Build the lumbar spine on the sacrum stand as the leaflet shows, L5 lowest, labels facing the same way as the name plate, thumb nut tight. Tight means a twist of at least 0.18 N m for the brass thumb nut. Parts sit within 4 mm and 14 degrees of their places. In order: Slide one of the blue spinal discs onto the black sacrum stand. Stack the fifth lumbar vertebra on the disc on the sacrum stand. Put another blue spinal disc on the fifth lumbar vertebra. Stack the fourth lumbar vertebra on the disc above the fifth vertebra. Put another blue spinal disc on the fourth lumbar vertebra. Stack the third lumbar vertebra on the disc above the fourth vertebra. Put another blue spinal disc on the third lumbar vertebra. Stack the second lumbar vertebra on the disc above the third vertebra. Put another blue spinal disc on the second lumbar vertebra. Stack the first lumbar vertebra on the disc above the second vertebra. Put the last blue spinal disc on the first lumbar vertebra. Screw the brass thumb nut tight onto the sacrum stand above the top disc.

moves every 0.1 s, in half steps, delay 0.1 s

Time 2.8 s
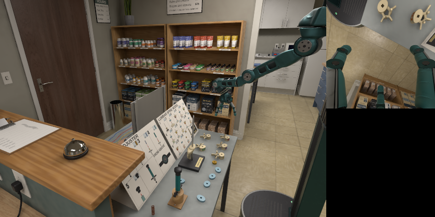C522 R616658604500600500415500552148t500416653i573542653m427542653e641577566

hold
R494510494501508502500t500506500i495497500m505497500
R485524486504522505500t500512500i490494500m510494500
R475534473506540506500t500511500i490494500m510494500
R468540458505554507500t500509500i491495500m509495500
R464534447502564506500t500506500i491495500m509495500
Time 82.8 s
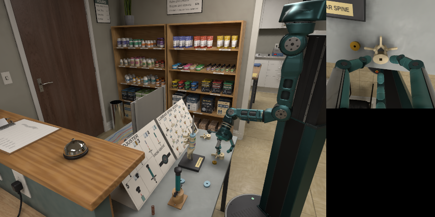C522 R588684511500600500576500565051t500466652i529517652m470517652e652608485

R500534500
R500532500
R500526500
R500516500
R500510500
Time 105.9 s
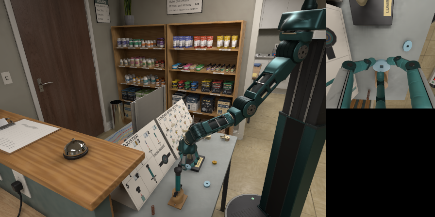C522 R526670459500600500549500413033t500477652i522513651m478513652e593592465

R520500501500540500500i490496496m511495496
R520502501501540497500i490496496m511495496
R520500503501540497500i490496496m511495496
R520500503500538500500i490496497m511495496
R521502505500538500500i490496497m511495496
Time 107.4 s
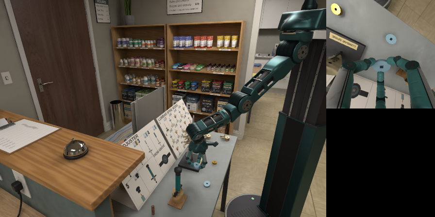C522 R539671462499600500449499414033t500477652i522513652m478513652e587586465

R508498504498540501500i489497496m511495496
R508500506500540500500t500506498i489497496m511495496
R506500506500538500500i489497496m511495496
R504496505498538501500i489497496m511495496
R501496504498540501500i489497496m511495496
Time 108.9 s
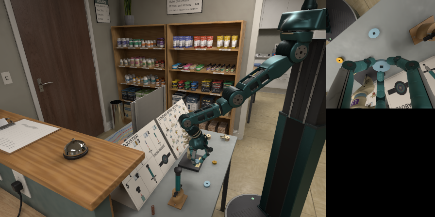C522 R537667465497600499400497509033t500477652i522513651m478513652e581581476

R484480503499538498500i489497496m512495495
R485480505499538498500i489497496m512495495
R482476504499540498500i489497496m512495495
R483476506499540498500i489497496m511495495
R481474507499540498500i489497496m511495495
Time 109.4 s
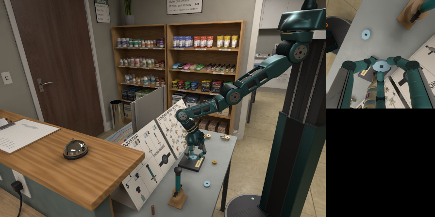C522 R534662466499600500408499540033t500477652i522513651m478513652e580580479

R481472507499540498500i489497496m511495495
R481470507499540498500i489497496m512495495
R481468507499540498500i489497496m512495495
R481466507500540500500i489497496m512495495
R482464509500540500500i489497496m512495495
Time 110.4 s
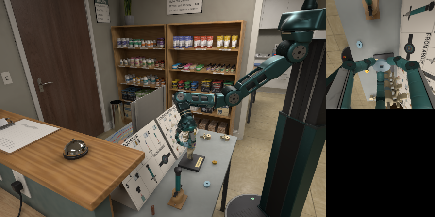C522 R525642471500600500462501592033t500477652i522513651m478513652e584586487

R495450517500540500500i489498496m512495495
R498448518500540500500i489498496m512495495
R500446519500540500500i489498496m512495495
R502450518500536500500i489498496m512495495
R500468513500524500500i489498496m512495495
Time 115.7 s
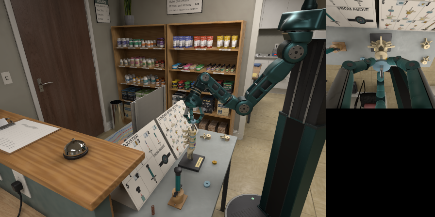C522 R537627500500600500583500556033t500477652i522513652m478513652e606604497

R502548499i489498496m512495495
R500540500i489498496m512495495
R500532500i489498496m512495495
R500526500i489498496m512495495
R502514499i489499496m512496495
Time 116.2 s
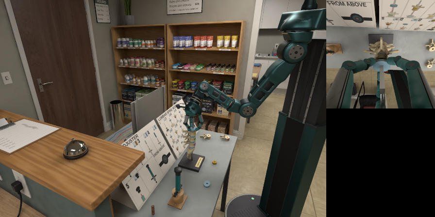C522 R537637500500600500583500556033t500477652i522513651m478513652e610606496

Ri489499496m512496495
Ri489498497m511496496
Ri489498496m512496495
Rt500504498i491499498m509497497
Rt500501499i497500499m503499499
Rt500499500i501500500m499500500
Rt500499500m499501500
Rt500498500i501501500m499501500
Rt500498500i502501500m498501500
Rt500496500i503502500m497502500
Rt500497500m498501500
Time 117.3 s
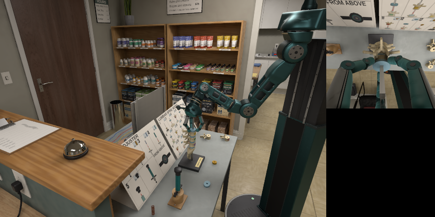C522 R537638500500600500583500556039t500474652i525515652m476514652e611607496

Rt500496500
Rm499501500
R498496501
R498472501
R500442500
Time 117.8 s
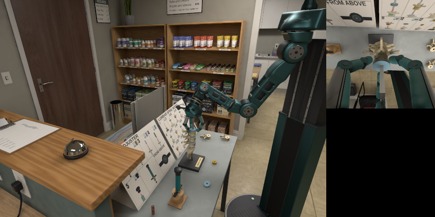C522 R537636500500600500583500556045t500469652i527516652m473515652e610606496

R500414500
R500398500
R498398501
R500416500
R500450500
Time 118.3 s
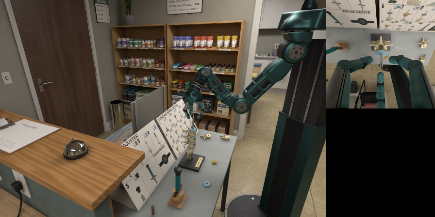C522 R537615500499600501583500556046t500469652i527516652m473515652e602601498

hold
hold
hold
R502488516498500501500t500498500i501501500m498501500
R505478538
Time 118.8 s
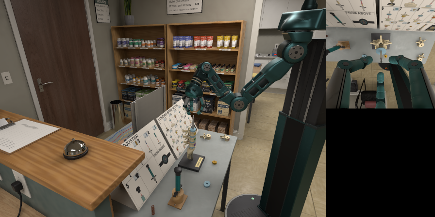C522 R537610500500600500583500556046t500469652i527516652m473515652e598598499

R515490567499500503500
R527514588
R537536593500496500500
R542550587502494499500
R543560580501492497500
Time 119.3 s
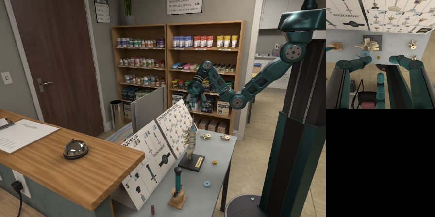C522 R543613519499600499582501557049t500467652i528516652m471516652e602599508

R544566576501490497500
R545568573502490499500
R546568571500490500500
R546568571500490500500
R546570571500490500500
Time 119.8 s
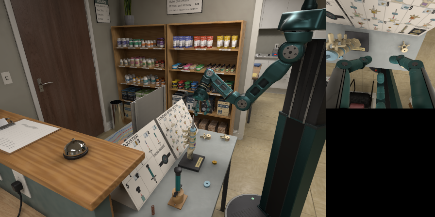C522 R555630539500600500577501564049t500467652i528516652m471517652e613604514

R548572568502490499500
R549572565502490499500
R550572567502490499500
R550570567500490500500
R550570567500492500500
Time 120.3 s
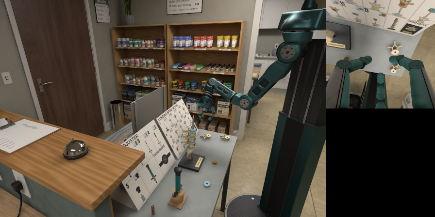C522 R568649556500600500571500571049t500467652i528516652m471517652e621605519

R548570564500492500500
R545560554502492499500
R534546543503492501500
R523532530
R515520518502498499500
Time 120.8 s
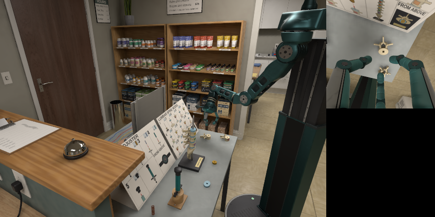C522 R579664570499600499565501576049t500467652i528516652m471517652e625602527

R507508508
hold
hold
hold
R499504498
R500518500e500518500
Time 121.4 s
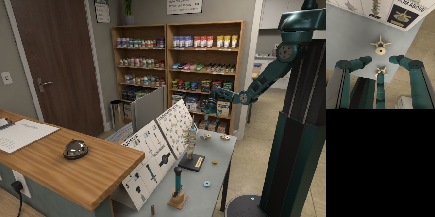C522 R580666572500600500565500576049t500467652i528516652m471517652e625601529

R500534500e500536500
R500548500e500546500
R500554500e499544503
R500552500e501542502
R500542500e500542500
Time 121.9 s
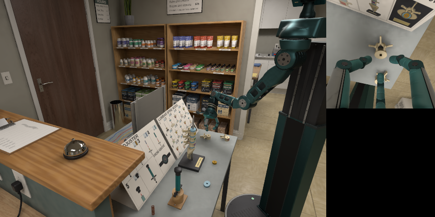C522 R580677572500600500565500576049t500467652i528516652m471517652e625609529

R500536500e500542500
R499526498e502542499
hold
hold
hold
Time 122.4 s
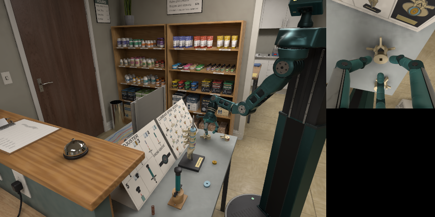C522 R580683572500600500565500576049t500467652i528516652m471517652e625619529

hold
hold
R500514500
R500528500
R502536499
R502534499
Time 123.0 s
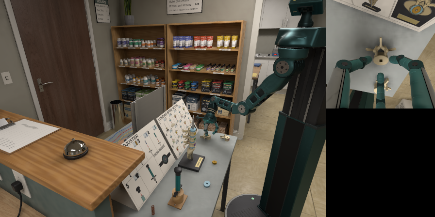C522 R580687572500600500565500576049t500467652i528516652m471517652e625618529

R500530500
R500524500
R500516500
R500510500
hold
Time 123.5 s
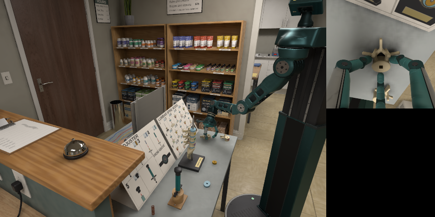C522 R580693572500600500565500576049t500467652i528516652m471517652e624617530

R500502500
hold
Rt500504500i497498500m503498500
hold
Rt500504500m503498500
Rt500504500i497498500m503498500
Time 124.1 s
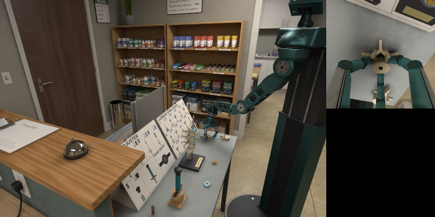C522 R580694572500600500565500576043t500471652i526515652m474515652e624617531

Rt500504500i497498500m503498500
Rt500502500i499500500m503498500
Rt500499500i501501500m503498500
Rm503498500
Rm503498500
Rm503498500
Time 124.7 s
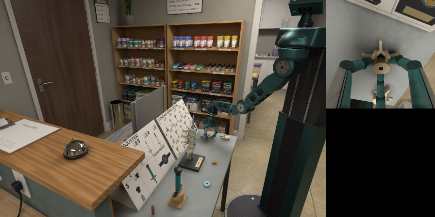C522 R580694572500600500565500576038t500472653i526515652m479512652e624617531

Rm504498500
Rt500502499i498499499m502499499
Rt500506498i493496498m506497497
Rt500509497i489494496m509495495
Rt500509497i488493496m510494495
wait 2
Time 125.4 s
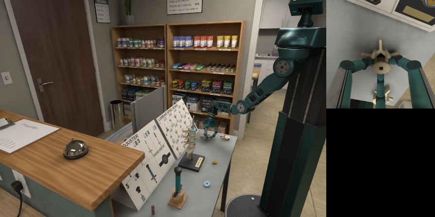C522 R580694572500600500565500576034t500474652i525514652m481511651e624617531

R500496500
R500484500e500484500
R500470500e500466500
R500454500e500456500
R502444499e503458497
R500444500e503458497
